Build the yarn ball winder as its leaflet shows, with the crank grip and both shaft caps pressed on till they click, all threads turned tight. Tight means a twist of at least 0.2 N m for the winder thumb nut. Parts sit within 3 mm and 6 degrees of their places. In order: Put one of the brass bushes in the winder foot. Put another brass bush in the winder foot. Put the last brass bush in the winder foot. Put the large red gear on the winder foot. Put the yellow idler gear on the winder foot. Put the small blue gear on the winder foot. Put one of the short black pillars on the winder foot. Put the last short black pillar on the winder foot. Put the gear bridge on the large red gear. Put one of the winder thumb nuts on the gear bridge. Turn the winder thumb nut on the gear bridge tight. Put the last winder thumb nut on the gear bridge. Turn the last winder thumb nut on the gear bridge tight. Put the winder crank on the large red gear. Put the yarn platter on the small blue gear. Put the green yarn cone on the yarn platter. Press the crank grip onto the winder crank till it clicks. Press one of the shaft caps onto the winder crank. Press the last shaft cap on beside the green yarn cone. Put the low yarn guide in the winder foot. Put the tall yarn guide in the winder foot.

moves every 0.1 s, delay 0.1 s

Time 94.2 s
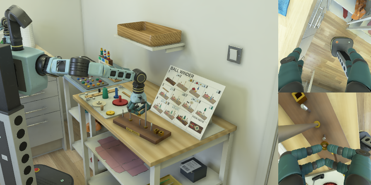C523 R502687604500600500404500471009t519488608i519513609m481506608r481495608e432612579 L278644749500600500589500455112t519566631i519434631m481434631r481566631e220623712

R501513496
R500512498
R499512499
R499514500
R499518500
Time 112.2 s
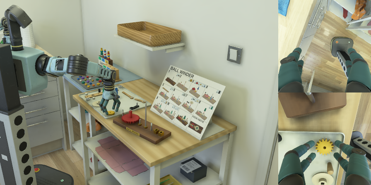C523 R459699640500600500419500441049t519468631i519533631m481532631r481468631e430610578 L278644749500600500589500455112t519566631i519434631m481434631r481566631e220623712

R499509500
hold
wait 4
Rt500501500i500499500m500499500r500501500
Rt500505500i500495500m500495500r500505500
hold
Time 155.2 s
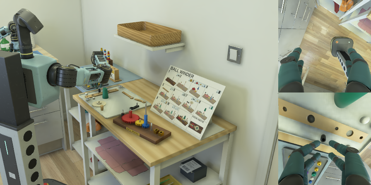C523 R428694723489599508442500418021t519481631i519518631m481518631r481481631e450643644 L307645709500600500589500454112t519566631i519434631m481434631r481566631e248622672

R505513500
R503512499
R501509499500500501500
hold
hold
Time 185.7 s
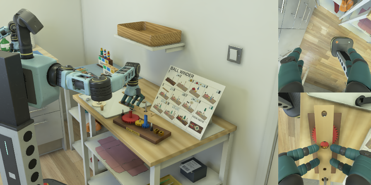C523 R494679607500600499570501572022t519481609i519519609m481519609r481481609e462622538 L307644709500600500589500454112t519566631i519434631m481434631r481566631e248622673

R499525499
R499521499
R499517499
R499515499
R499513500
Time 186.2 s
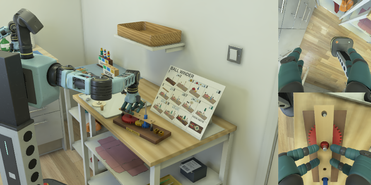C523 R494689607500600500570500572022t519481609i519519609m481519609r481481609e463622539 L307644709500600500589500454112t519566631i519434631m481434631r481566631e248622673

R499512500i500491494r500508496
R499511500
R499510499
R499508499
hold
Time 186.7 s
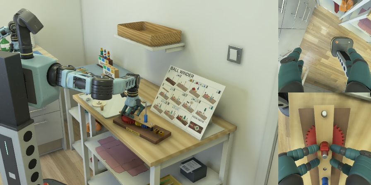C523 R494694607500600500570500572022t519481609i519519609m481519609r481481609e463622540 L307644709500600500589500454112t519566631i519434631m481434631r481566631e248622673

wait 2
Rt500504498i500493496m500493496r500506497
Rt500501500i500498499m500498499r500502499
Rt500499500i500501500m500501500r500499500
R499500500t500496500i500503500m500503500r500496500
Rt500495500i500505500m500505500r500494500
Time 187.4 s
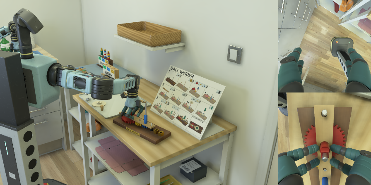C523 R494695607500600499570500572022t519481609i519519609m481519609r481481609e463622540 L307644709500600500589500454112t519566631i519434631m481434631r481566631e248622673

Rt500494502i500508502m500508502r500492502
Ri500505502m500505502r500495502
hold
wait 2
R499498499
R499492499
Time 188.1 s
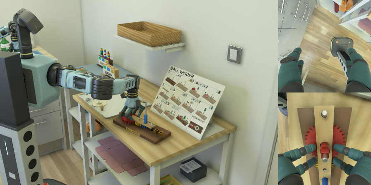C523 R494695607500600500570500572036t519474611i519526611m481526611r481473611e463622540 L307644709500600500589500454112t519566631i519434631m481434631r481566631e248622673

R499484499
R499476499
R500472499e496501496
R500474499e497502497
R500479499e498502498
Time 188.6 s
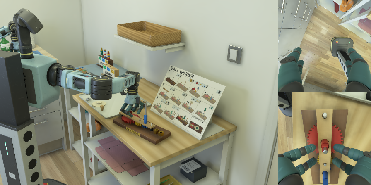C523 R494689607500600500569500572036t519474611i519526611m481526611r481473611e462621539 L307644709500600500589500454112t519566631i519434631m481434631r481566631e248622673

R500486500e499503498
Re500500500
hold
hold
hold
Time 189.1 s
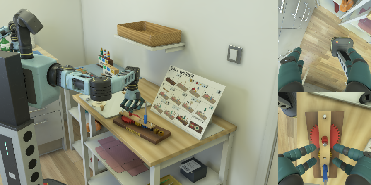C523 R494684607500600500569500572036t519474611i519526611m481526611r481473611e462622538 L307644709500600500589500454112t519566631i519434631m481434631r481566631e248623673

hold
hold
Rt500495506i500505506m500505506r500495506
Rt500483516i500517516m500517516r500483516
Rt500470519i500531519m500531519r500470519
Rt500467513i500530515m500530515r500470515
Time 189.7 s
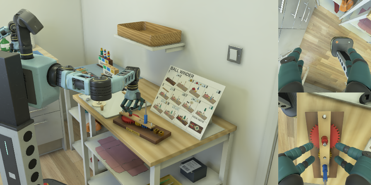C523 R494684607500600500569500572057t519463622i519536621m481536621r481464621e462622538 L307644709500600500589500454112t519566631i519434631m481434631r481566631e248623673

Rt500478505i500525506m500524506r500476506
Rt500490500m500513501
Rt500497500i500506500
hold
R498498500t500506500i500493500m500494500r500506500
R495492505t500512500i500488500m500488500r500512500
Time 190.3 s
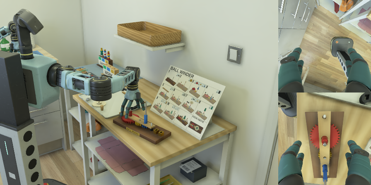C523 R494684607500600500569500572112t519434631i519566631m481566631r481434631e462622538 L307644709500600500589500454112t519566631i519434631m481434631r481566631e248623673

R488484512500502500500t500511500i500489500m500488500
R476474524500512500500t500511500i500489500m500489500r500510500
R464468536500524500500t500511500i500489500m500489500r500510500
R451470547500534500500t500511500i500489500m500489500r500511500
R444476553501540500500t500511500i500489500m500489500r500510500
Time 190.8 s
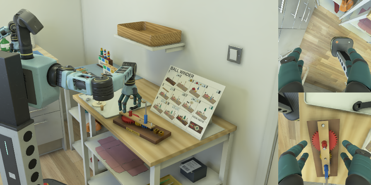C523 R488678613500600500576500565083t519451631i519550631m481550631r481449632e464622541 L307644709500600500589500454112t519566631i519434631m481434631r481566631e248623673

R438487557501543500500t500511500i500489500m500489500r500510500
R436497558501544500500t500511500i500489500m500489500r500510500
R435507558501545501500t500512500i500489500m500489500r500511500
R435514558501545501500t500510500i500488500m500488500r500511500e530516578
R434518559502545501500t500506500i500495500m500495500r500511500e523517583
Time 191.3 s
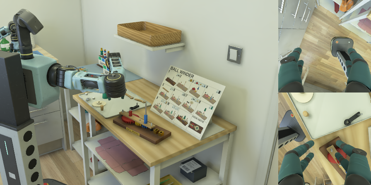C523 R467673634501600499599499517050t519468631i519535632m481534632r481464632e477626560 L307644709500600500589500454112t519566631i519434631m481434631r481566631e248623673

R434520559501544501500t500503499i500494499m500494499r500506499e515516589
R434520559501544500500t500502499i500497499m500497499
R435520559501543500500t500505499i500492498m500492498r500506498
R436521560501543500500t500499500i500499500m500499500r500501500
R438522559502543500500t500504499i500494499m500494499r500507499
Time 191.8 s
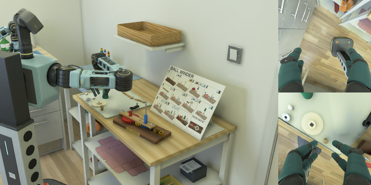C523 R440681659500600498589499455031t519477631i519524630m481524630r481475630e482634600 L307644709500600500589500454112t519566631i519434631m481434631r481566631e248622673

R441523557502540501500t500498501i500501501m500501501r500499501
R447524552502535501500
R456526543502525501500
R466528533t500499500r500499500
R477526522m500501500
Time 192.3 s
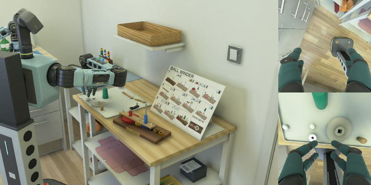C523 R421688677500600499562499422033t519475631i519524631m481524631r481475631e473639622 L307645709500600500589500454112t519566631i519434631m481434631r481566631e248622672

R487522513
R494515506
hold
hold
R500501499500500500500
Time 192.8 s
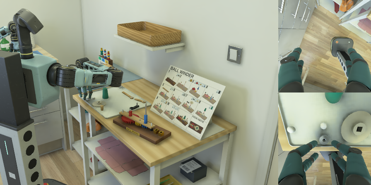C523 R415696683500600500557500418033t519475631i519525631m481525631r481475631e468643628 L307645709500600500589500454112t519566631i519434631m481434631r481566631e248622672

hold
hold
R501505499
R501511500
R501514500501500499500
R501513500
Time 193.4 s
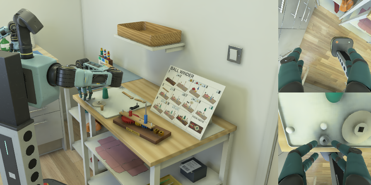C523 R415698684500600499557500418033t519475631i519525631m481525631r481475631e468644628 L307645709500600500589500454112t519566631i519434631m481434631r481566631e248622672

R500509499
hold
hold
hold
hold
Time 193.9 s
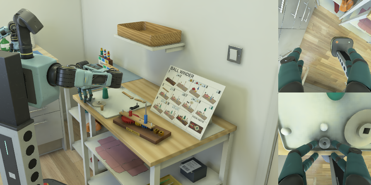C523 R415701684501600500557500418033t519475631i519525631m481525631r481475631e467645628 L307645709500600500589500454112t519566631i519434631m481434631r481566631e248622672

hold
hold
R501499499
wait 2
Rt500505500i500495500m500495500r500505500
R501500499
Rt500505500i500495500m500495500r500505500
Rt500505500i500495500m500495500r500505500
Rt500501500i500499500m500495500r500505500
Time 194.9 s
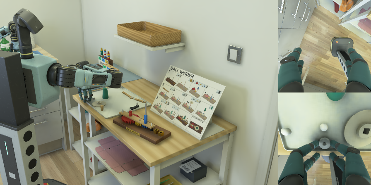C523 R416701684501600500557500418025t519479631i519521631m481520631r481480631e467645628 L307645709500600500589500454112t519566631i519434631m481434631r481566631e248622672

Rm500495500r500505500
Rm500495500r500505500
Rm500495500r500505500
Rm500495500r500505500
Rm500495500r500505500
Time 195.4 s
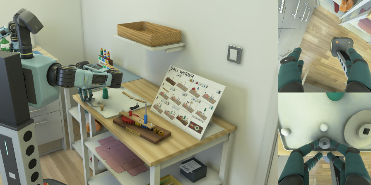C523 R416701684501600500557500418025t519480631i519521632m481513631r481487631e467645628 L307645709500600500589500454112t519566631i519434631m481434631r481566631e248622672

Rm500495500r500505500
Rm500495500r500505500
Rm500495500r500505500
Rt500503499i500495499m500497499r500502499
Rt500507498i500490497m500493496r500507496
Ri500490497
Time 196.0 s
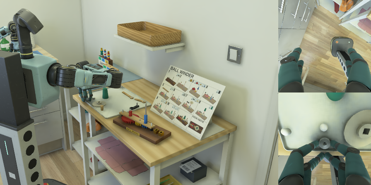C523 R416701684501600500557500418024t519480631i519521632m481507632r481493631e467645628 L307645709500600500589500454112t519566631i519434631m481434631r481566631e248622672

Rt500507498i500490497
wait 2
R500495498
R501490498
R506485493
R512482487
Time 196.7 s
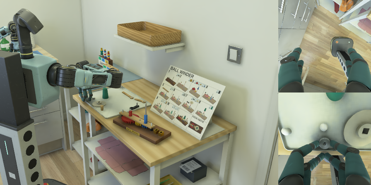C523 R416700684501600500557500418022t519481631i519520631m481506630r481494630e468645628 L307645709500600500589500454112t519566631i519434631m481434631r481566631e248622672

R521479477500498500500
R530476467499495500500
R540472457499490500500
R547469449499486500500
R552467444499483500500
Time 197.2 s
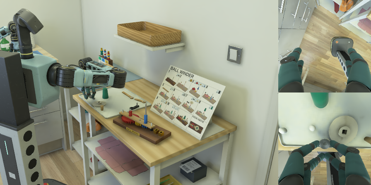C523 R423692676500600500561500420022t519481631i519520631m481506630r481494630e474641619 L307645709500600500589500454112t519566631i519434631m481434631r481566631e248622672

R553468441499481500500
R554469438499481499500
R554472437499481499500
R555476435499481499500
R555481434499480500500
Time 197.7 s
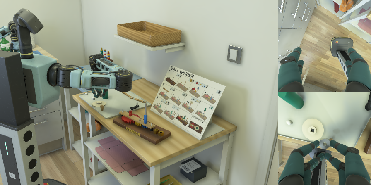C523 R443681654500600501577500436022t519481631i519520631m481506630r481494630e483633589 L307645709500600500589500454112t519566631i519434631m481434631r481566631e248622672

R555485433499480500500
R554488433499481500500
R551492436499482499500e462485425
R547495441499484499500
R540501450499487499500
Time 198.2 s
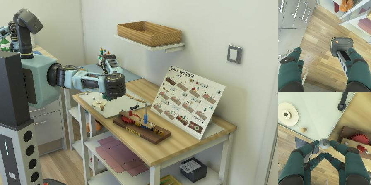C523 R464675630500600501590501457022t519481631i519520631m481506630r481494630e475625555 L307644709500600500589500454112t519566631i519434631m481434631r481566631e248622673

R533506459
R523511471499495500500
R514512481
R507510490
hold
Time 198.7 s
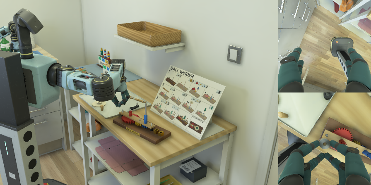C523 R476677616500600501595501468022t519481631i519520631m481506630r481494630e464623540 L307644709500600500589500454112t519566631i519434631m481434631r481566631e248622673

hold
hold
R499500499500500499500
hold
hold
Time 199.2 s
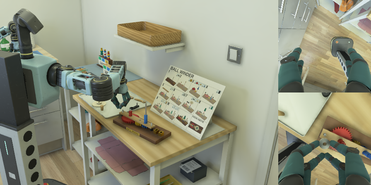C523 R477679615500600500595500468022t519481631i519520631m481506630r481494630e463622540 L307644709500600500589500454112t519566631i519434631m481434631r481566631e248622673

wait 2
R500499499
R501502501
R502508505
R503513508
R503516507
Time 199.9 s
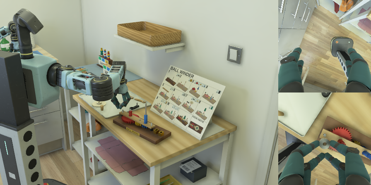C523 R477679615501600500595500468022t519481631i519520631m481506630r481494630e464622540 L307644709500600500589500454112t519566631i519434631m481434631r481566631e248622673

R502515505
R501514502
R500512500
R500511500
R499509500
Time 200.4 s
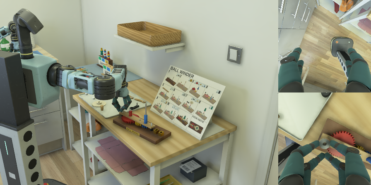C523 R478685617500600500595500468022t519481631i519520631m481506630r481494630e466622542 L307644709500600500589500454112t519566631i519434631m481434631r481566631e248622673

R499506500
hold
hold
hold
R499500500500506500500t500509497i500483494m500488494r500512494
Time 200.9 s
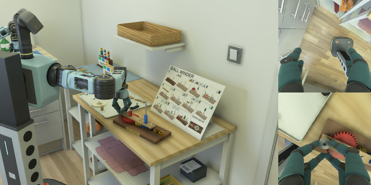C523 R478687617501600500595499468022t519481631i519520631m481506630r481494630e466622543 L307644709500600500589500454112t519566631i519434631m481434631r481566631e248622673

R498500501500515500500t500514495i500476490m500481490r500519490
R495500503500535500500t500515495i500475489m500480489r500520489
R492500505501555500500e503503503
R492500508501570500500e506505507
R492500510501578500500
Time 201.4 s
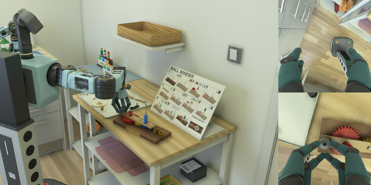C523 R476687618501600500577499436021t518482631i519519631m481505630r481495630e466622543 L307644709500600500589500454112t519566631i519434631m481434631r481566631e248622673

R495500512501582501500
R497500513501583501500
R500500514501584501500
R502500513501584500500
R505500512501584500500e509506513
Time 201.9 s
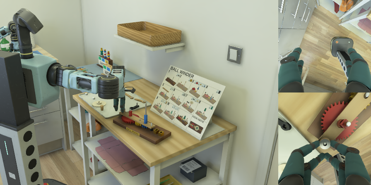C523 R475687622500600500482500402021t518482631i519520631m481505630r481495630e469623547 L307644709500600500589500454112t519566631i519434631m481434631r481566631e248622672

R507500511501583500500
R510500509501583500500
R511500507501583500500
R512500504501584500500
R513500501501584500500
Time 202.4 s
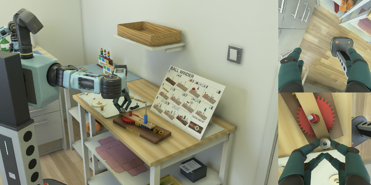C523 R479688626500600500402500480021t519482631i519520631m481505630r481495630e472625551 L307644709500600500589500454112t519566631i519434631m481434631r481566631e248622673

R513500498501584500500
R512500496501583500500
R511500493501583500500e497501495
R509500491501580500500
R506500493501560500500
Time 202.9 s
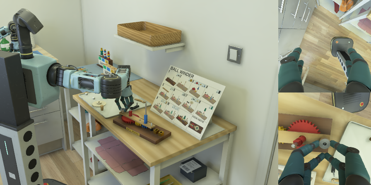C523 R483688625500600500428500570021t519482631i519519631m481505630r481495630e472624550 L307644709500600500589500454112t519566631i519434631m481434631r481566631e248622673

hold
R502500498500517500500
hold
hold
hold
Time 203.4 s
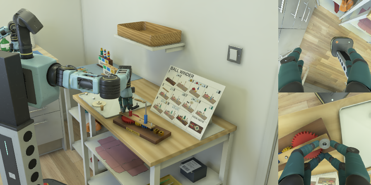C523 R484688623500600500463500593021t519482631i519519631m481505630r481495630e471624549 L307644709500600500589500454112t519566631i519434631m481434631r481566631e248622673

hold
R500500501500497500500t500511496i500482493m500485492r500515492
R500499503500490500500t500504499i500494498m500495498r500505498
R498499505500470499500t500499500i500501500m500501500r500499500
R495499508500447499500t500497500i500503500m500503500r500497500
R492499508500429499500t500496500i500505500m500505500r500495500
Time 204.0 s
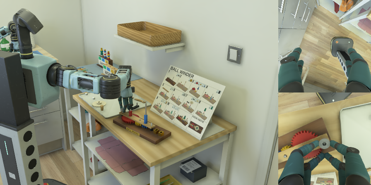C523 R483687624500600500451500587024t519479631i519520631m481507630r481493630e471624550 L307644709500600500589500454112t519566631i519434631m481434631r481566631e248622673

R489500507500420500500t500494499i500508499m500514500r500486500
R488500504500417500500i500504500m500514501r500486501
R487499502500417500500t500501500i500499500e501503501
R486499499500416500500
R487499497500416500500r500497500
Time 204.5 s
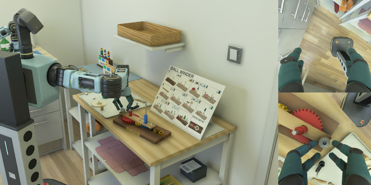C523 R480687626500600500401500513035t519474631i519525631m481520631r481480631e472624551 L307644709500600500589500454112t519566631i519434631m481434631r481566631e248622673

R488499494500415500500
R489500491499415500500m500501500
R491500489499415499500
R493500487500416499500e492500490
R497500486500416500500
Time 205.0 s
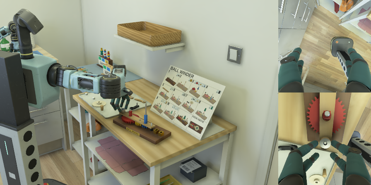C523 R476687624500600500443500418030t519477631i519523631m481523631r481477631e471624549 L307644709500600500589500454112t519566631i519434631m481434631r481566631e248622673

R499500486500416500500
R502500486499415500500
R504499487499415500500
R507499489499415500500
R509499491500419500500e494498493
